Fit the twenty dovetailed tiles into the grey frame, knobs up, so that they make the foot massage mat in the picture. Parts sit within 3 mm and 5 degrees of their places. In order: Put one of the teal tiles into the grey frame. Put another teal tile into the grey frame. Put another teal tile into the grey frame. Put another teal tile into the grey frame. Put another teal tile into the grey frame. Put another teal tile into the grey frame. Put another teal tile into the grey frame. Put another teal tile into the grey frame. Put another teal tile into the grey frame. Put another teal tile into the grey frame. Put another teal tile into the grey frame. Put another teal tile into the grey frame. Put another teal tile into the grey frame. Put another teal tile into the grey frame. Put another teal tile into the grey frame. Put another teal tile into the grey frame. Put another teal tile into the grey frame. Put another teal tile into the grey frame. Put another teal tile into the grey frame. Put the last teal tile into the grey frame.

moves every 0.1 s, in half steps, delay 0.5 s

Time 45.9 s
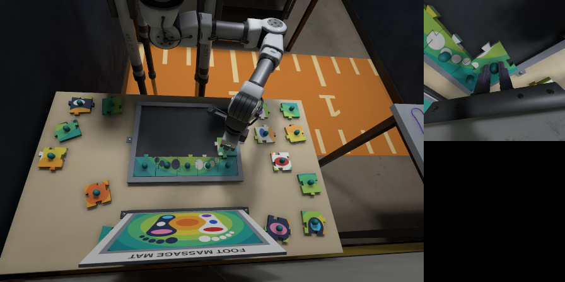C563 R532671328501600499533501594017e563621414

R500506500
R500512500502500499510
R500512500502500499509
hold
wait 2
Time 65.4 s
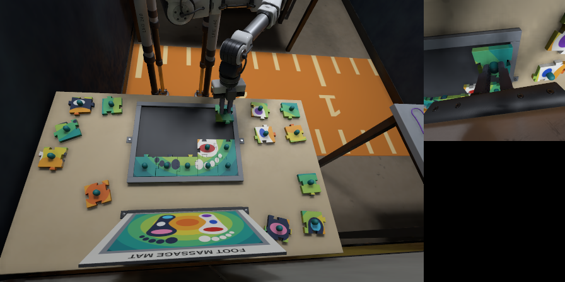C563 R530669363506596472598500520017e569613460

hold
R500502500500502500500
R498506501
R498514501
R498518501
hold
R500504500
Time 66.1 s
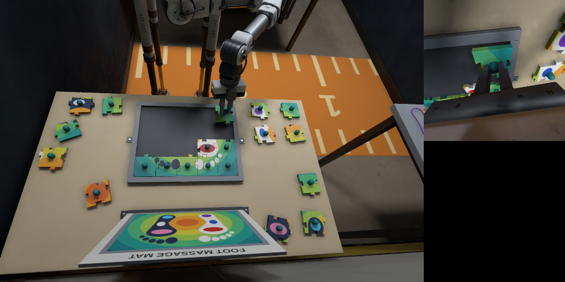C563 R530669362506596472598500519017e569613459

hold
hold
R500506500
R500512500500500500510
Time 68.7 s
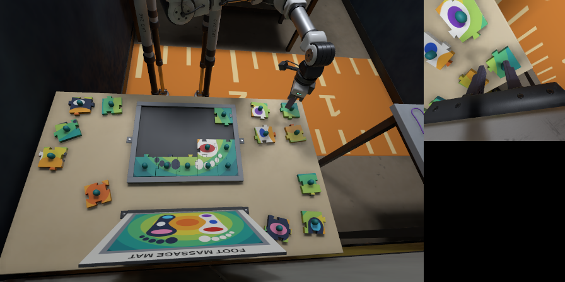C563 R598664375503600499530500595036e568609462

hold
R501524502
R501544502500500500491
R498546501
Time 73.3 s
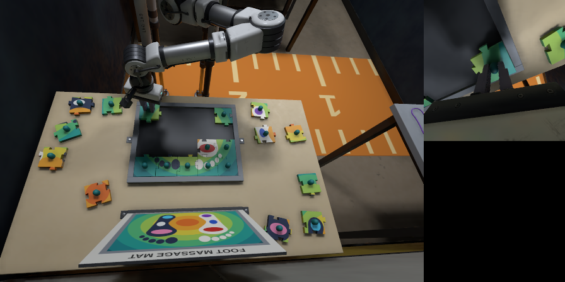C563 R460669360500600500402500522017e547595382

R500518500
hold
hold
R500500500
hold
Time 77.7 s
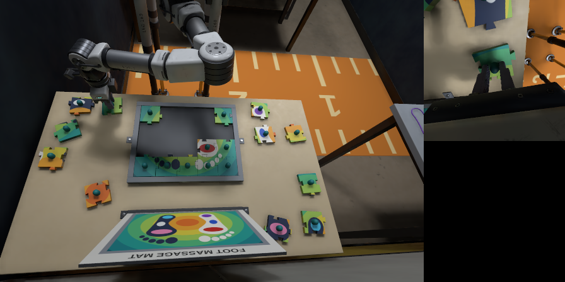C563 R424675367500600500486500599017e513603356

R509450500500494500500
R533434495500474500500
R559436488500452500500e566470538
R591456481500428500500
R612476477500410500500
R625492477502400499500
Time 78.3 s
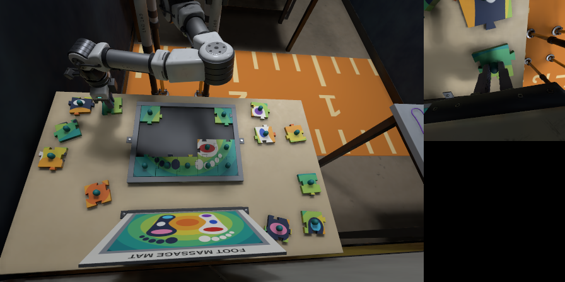C563 R424672367500600500485500599017e514600357

R627498476502398499500
R627500476502398499500
R627500476501398497500
R627500476499398498500
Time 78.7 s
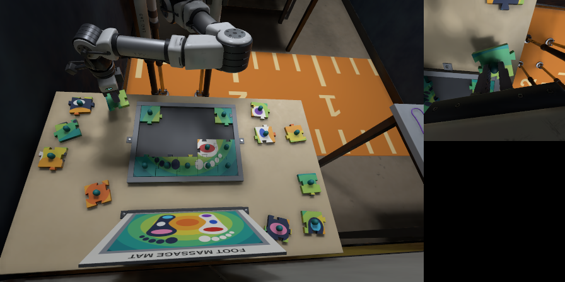C563 R438661364500600500449500586017e532594368

R626500474499396498500
R628500474500396500500e548492604
R627500476502398499500
R627500476502398499500e530500586
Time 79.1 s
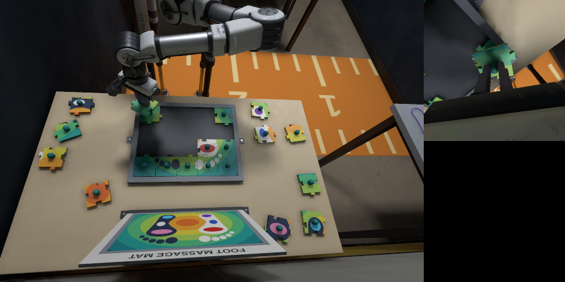C563 R463660359499600500405499531017e552591390

R626500474502398499500e528520573
R626502474500398500500e524524564
R624508475499402498500e514510554
R606520480501414497500
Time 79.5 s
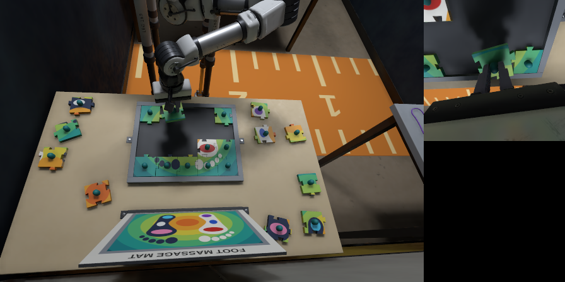C563 R489660354499600500408499460017e562589411

R584532484501432497500
R553538489500458500500
R527536495500478500500
R508522498
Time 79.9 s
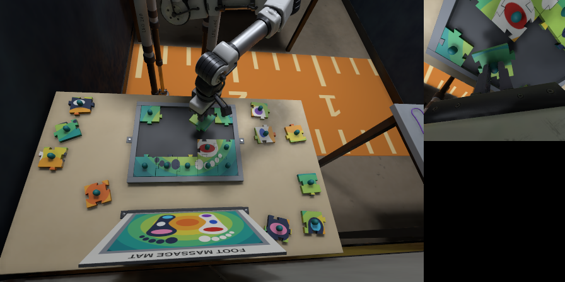C563 R515661349499600500458500409017e567592425

hold
hold
hold
hold
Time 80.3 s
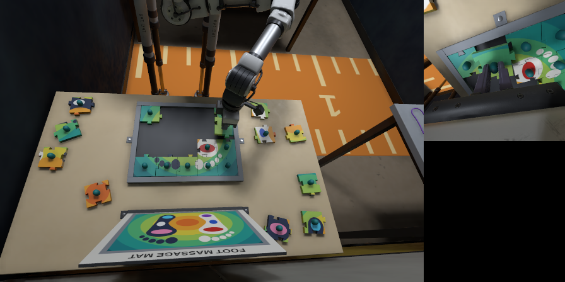C563 R530667346499600500498500400017e568594428

R500502500
R500506500
R500512500500498500500
R499516498
R499512498
R500506500
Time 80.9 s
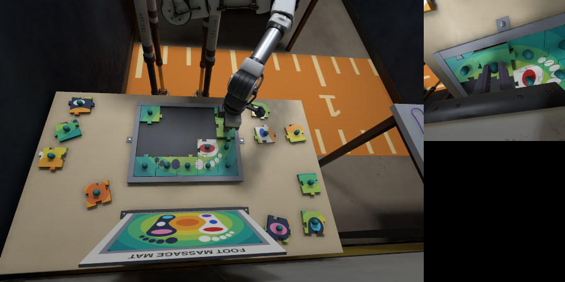C563 R531669346500600500500500400017e568594427

hold
hold
hold
R500506500
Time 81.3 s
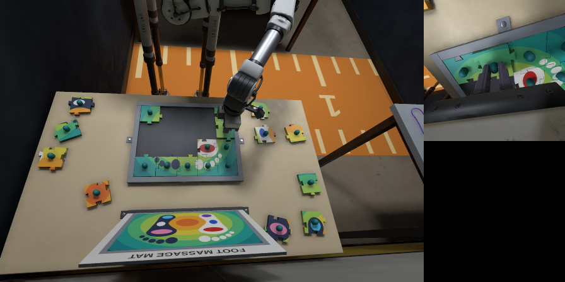C563 R531671345500600500501500400017e568595427

R500512500500502500510
R500510500
hold
hold
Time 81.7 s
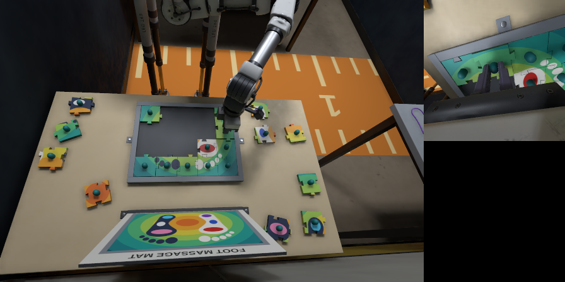C563 R531672346500600500501500400017e568595427

R502496499500500500509
R504476500
R516456501
R554448500500502500500
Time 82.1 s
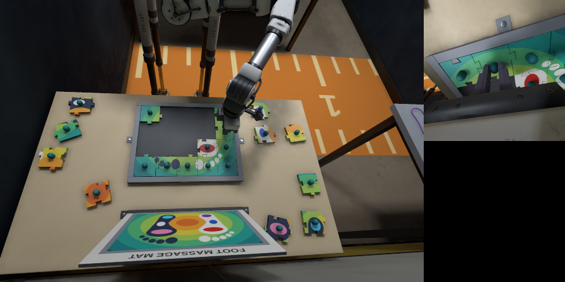C563 R531673346500600500500500400027e568596426

R593454498500506500500
R623472499500508500500
R630490500500510500500
R621506500500508500500e509528518
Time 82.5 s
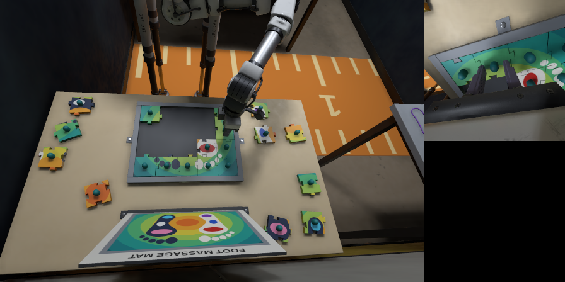C563 R532669346500600500500500400036e568594428

R602512498500506500500
R572518497499504498500
R544520498499504498500
R520514499
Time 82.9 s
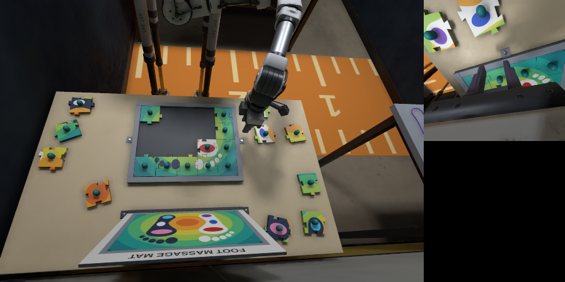C563 R554663345500600500495500400036e568594434

hold
hold
R500500500
hold
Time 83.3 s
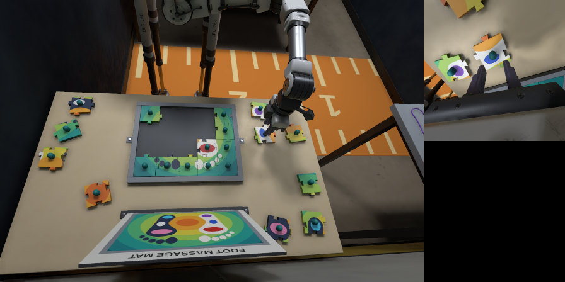C563 R570666345500600500491500400036e570599435

R500512500
R500534500
R500544500500500500491
R500536500
R500520500
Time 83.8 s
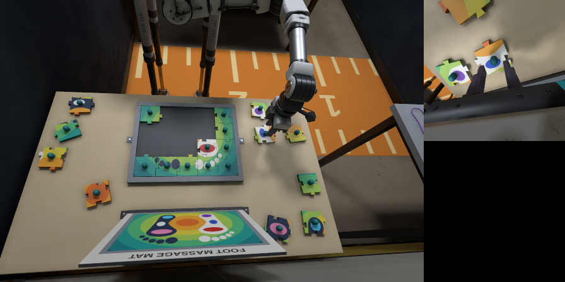C563 R571666345500600500491500400036e570599435

hold
hold
hold
R500500500500500500473
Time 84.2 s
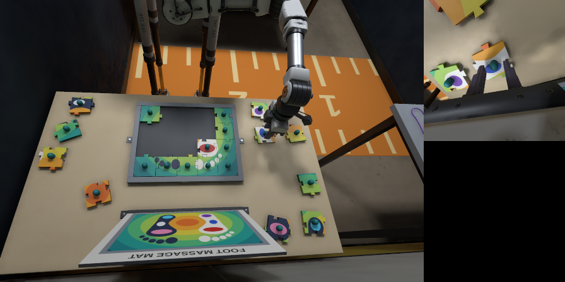C563 R571673345500600500491500400030e570602435

hold
hold
hold
hold
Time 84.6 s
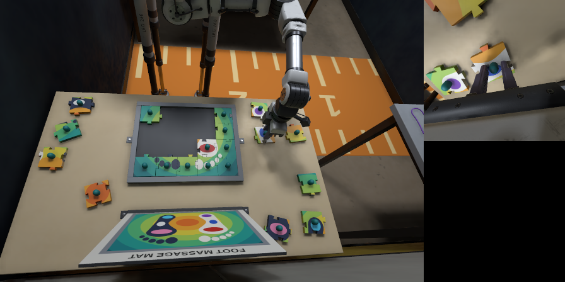C563 R571674345500600500491500400027e570603435

hold
R498476501500504500500
R494452501500512500500
R479440499500532500500
R464446500500556500500
R450458498498580501500
R442470500498594501500
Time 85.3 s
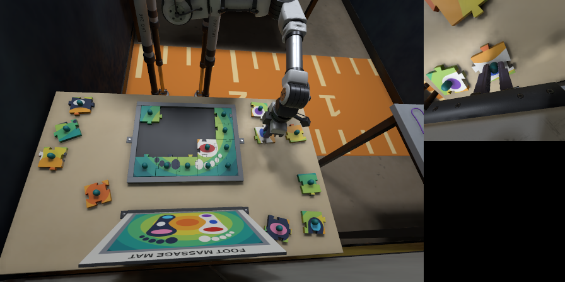C563 R571674345500600500491500400017e570602435

R436484501500602500500
R435494499500604500500
R435500499500604500500
R436500498498604501500
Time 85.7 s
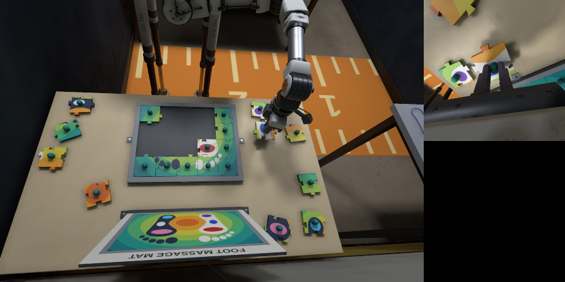C563 R566663345500600500463500407017e569598436

R436500498498604501500
R435500499500604500500
R435500499500604500500
R435500499500604500500
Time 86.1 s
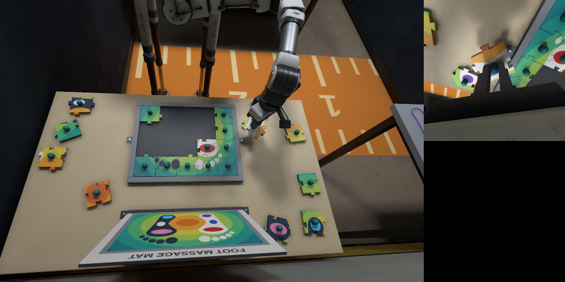C563 R553660345500600500411500454017e569599434

R436500498500604500500e502524472
R437500500500604500500e499524467
R436504501500604500500e497518468
R436510498500604500500
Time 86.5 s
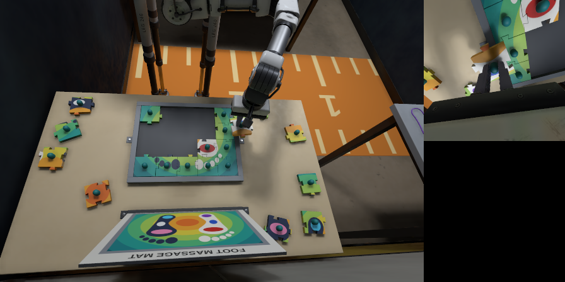C563 R540660345500600500403500525017e570601430

R439520499501596502500
R448528499501584502500
R464534500498560501500
R478534500498536501500
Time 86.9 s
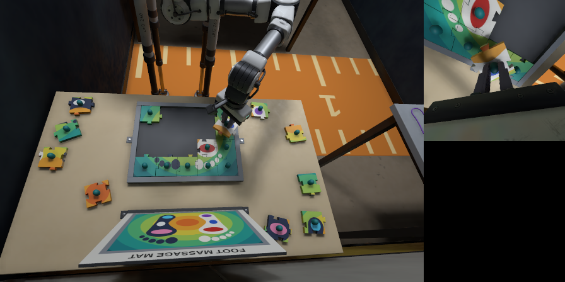C563 R527660345500600500444500583017e570605424

R489522501500516500500
hold
R500500500
hold
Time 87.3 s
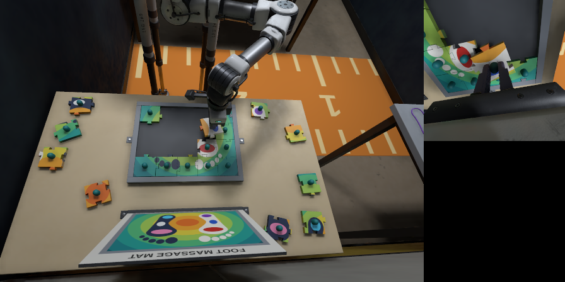C563 R514666345500600500509500600017e569610418

hold
R500502500
R502506499499498498500
R502514499
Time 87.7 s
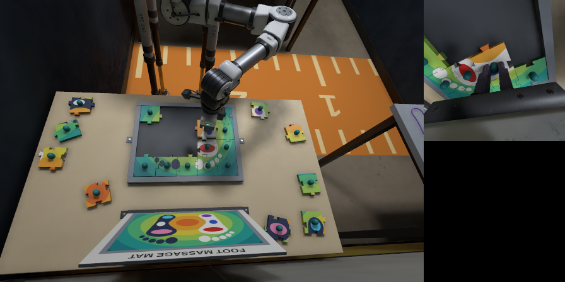C563 R513669345500600500516500599017e569611417

R500518500499500498500
hold
R500504500
hold
hold
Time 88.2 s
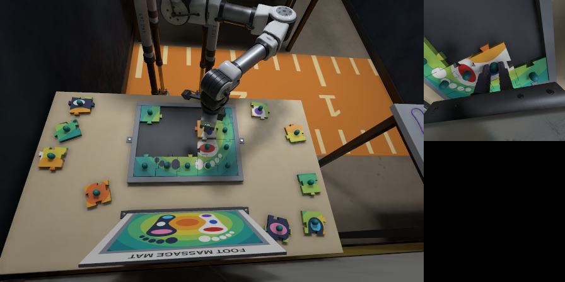C563 R513670345501600500515500599017e569612417

R500506500
R500512500500500500510
R500512500500500500509
hold
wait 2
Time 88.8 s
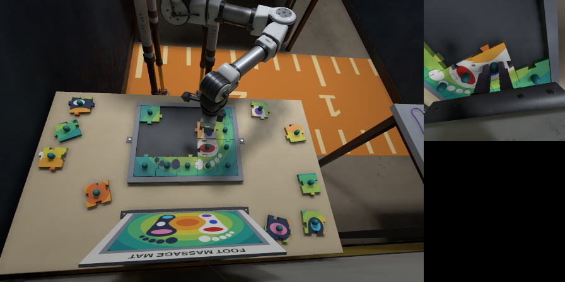C563 R513672345501600499516500599017e569613417

hold
R500496500500500500510
R504474503
R515452508
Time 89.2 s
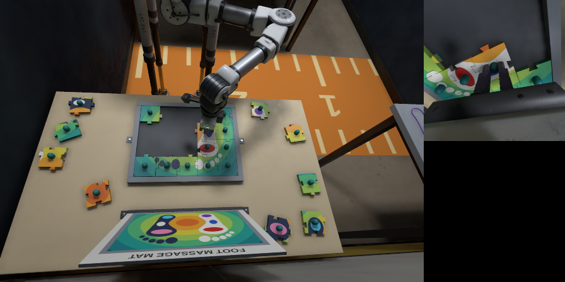C563 R513673345501600500516500599025e569613417

R546446524500502500500
R577456542500504500500
R596474552501506502500
R602490556500506500500
R605500557500504500500
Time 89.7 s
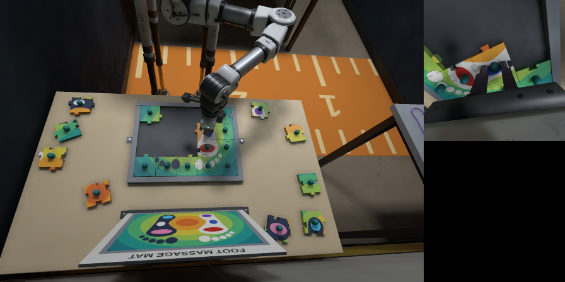C563 R514670345501600499516500599036e569611418

R605502557500504500500
R607500556500506500500
R604500555500506500500
R598504552
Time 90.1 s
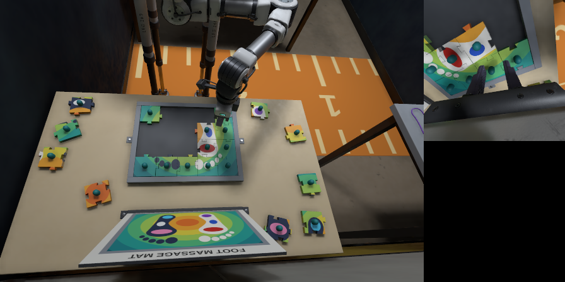C563 R529663353501600500519500598036e571609437

R588510545502504499500
R565516535
R540520522
R519514511500500500500
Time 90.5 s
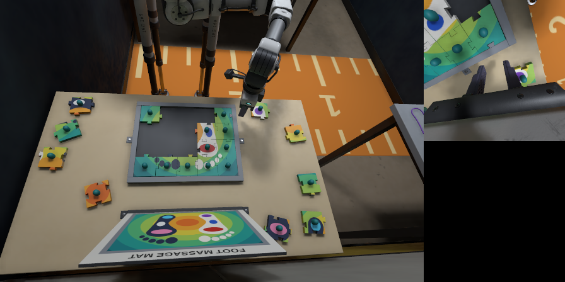C563 R553663366500600499523501597036e570612456

hold
hold
R500500500
hold
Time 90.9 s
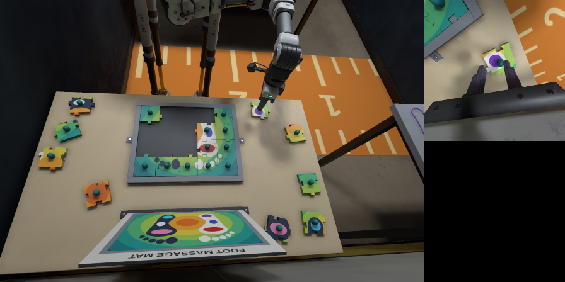C563 R567665373500600500525500597036e568614464

R500512500
R500534500
R500544500500500500491e502530499
R500538500
R500522500
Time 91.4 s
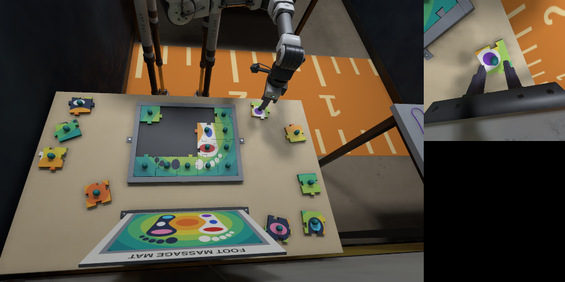C563 R568666374500600500525500597036e568614465

hold
hold
hold
R500500500500500500473
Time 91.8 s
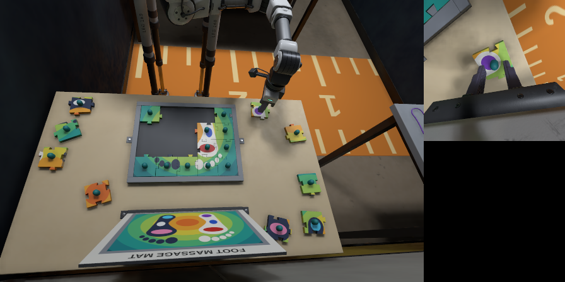C563 R568673374500600500525500597032e568619465

hold
hold
hold
hold
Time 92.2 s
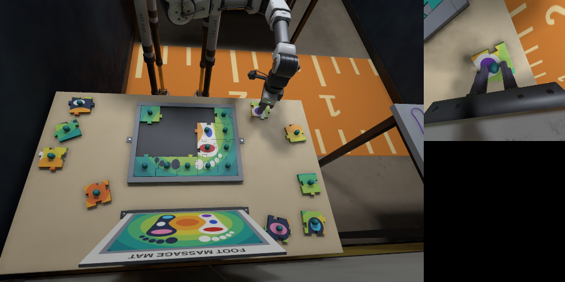C563 R568674374500600500525500597027e568619465

hold
R497474499
R489448496
R460430491500498500500
R427434485
R402456480500496500500
R392480476501494502500
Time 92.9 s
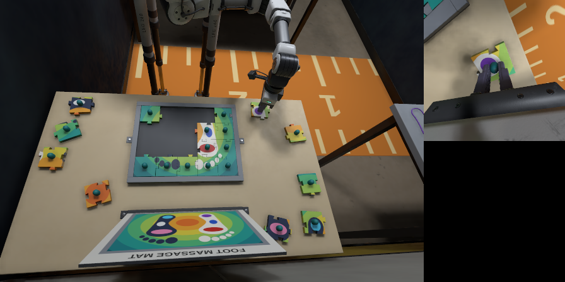C563 R568674374500600500525500597017e568619465

R385496475501492502500
R382500475501494502500
R382502475500494500500
R385504475500494500500
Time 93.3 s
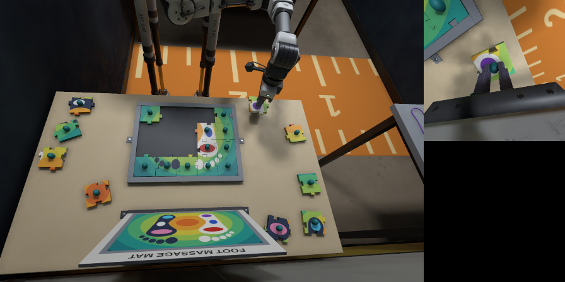C563 R558661372500600500524500597017e569611461

R397518478500494500500
R412532482499496503500
R442540487499496503500
R468536494
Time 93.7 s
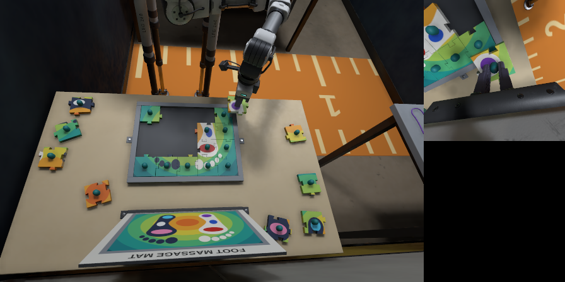C563 R532660366500600500519500598017e571608448

R487522497
R496508500
hold
R502500499
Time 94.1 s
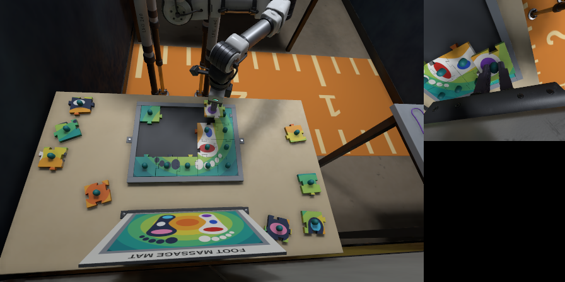C563 R515665363500600500516500599017e571608434

hold
R502502499
R500504500
R500510500
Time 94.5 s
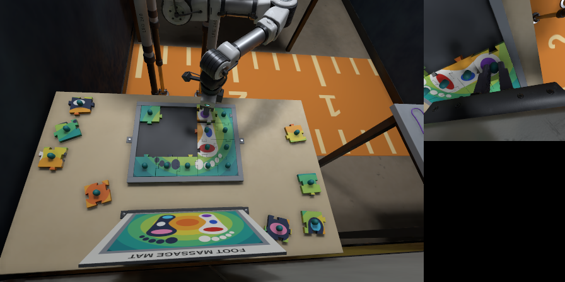C563 R512669362500600500515500599017e571609432

R500516500
R500516500
hold
hold
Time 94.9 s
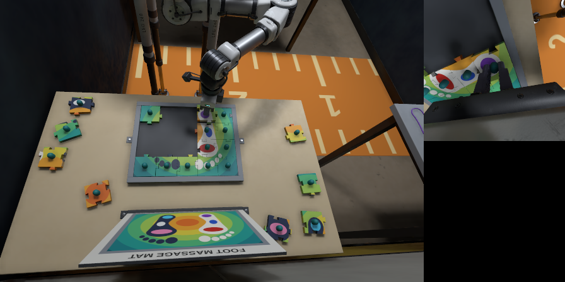C563 R513669362500600500515500599017e571610432

hold
R500506500
R500512500500500500510
R500510500500500500509e499510498
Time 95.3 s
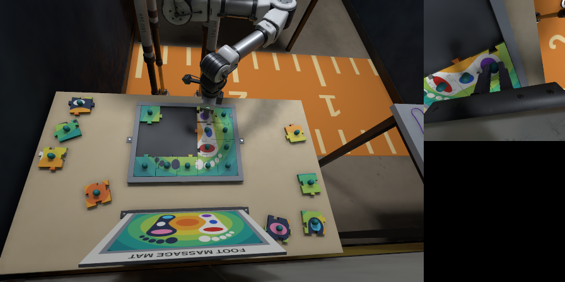C563 R513672362500600500515500599017e571611432

Re499506498
hold
hold
hold
R501498502500500500510
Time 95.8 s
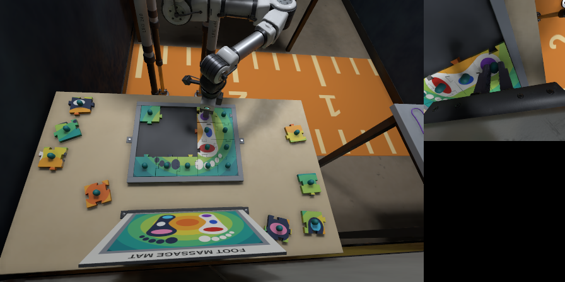C563 R513673362500600500515500599017e571612432

R504478500
R515456499
R547446492500502500500
R583454487
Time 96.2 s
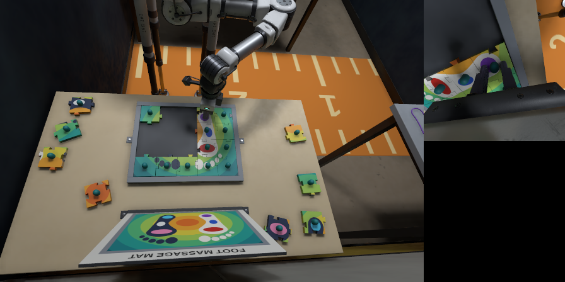C563 R513673362500600500515500599026e571612432

R613472483500504500500
R627488481500504500500
R631498481500504500500
R631502481500504500500
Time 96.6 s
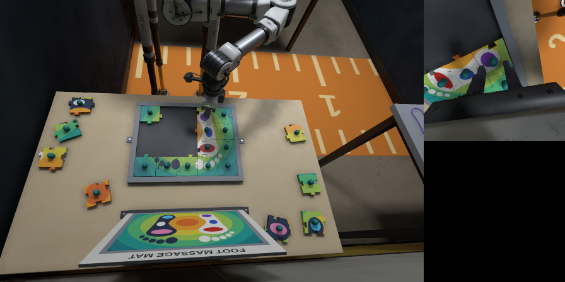C563 R517666362500600500515500599036e571609435

R631502481499504498500
R631502479499504498500
R632502478499504498500
R632502478499506498500
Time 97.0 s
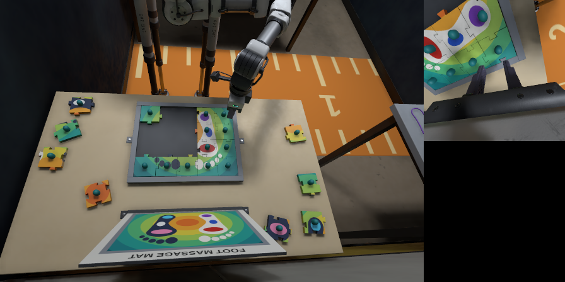C563 R541663358499600500518500598036e571609444

R633500480
R629502480501504497500
R614506481501504497500
R593512484
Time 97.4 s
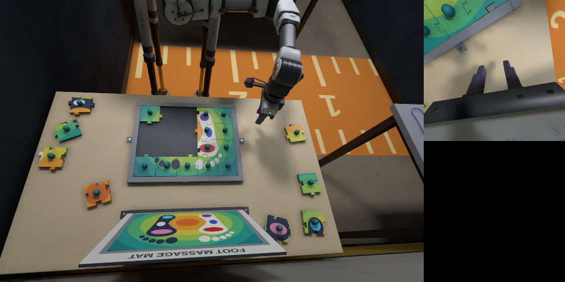C563 R567663354499600500520500598036e571611445

R563516488499502498500
R540520491
R520514495
hold
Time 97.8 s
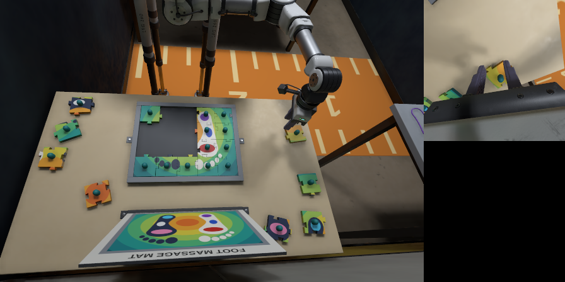C563 R593663350499600500524500597036e571611438

R499500498
hold
hold
hold
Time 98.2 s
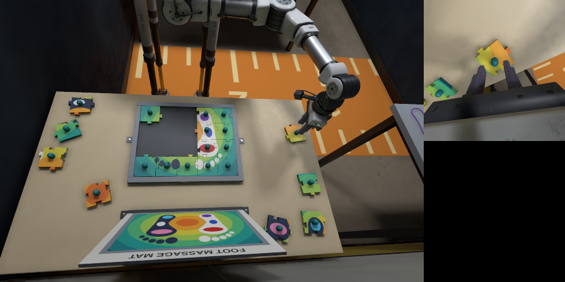C563 R603666348500600500524500597036e571613433

R500524500
R502544499500500500491
R502546499
R502528499
R500514500
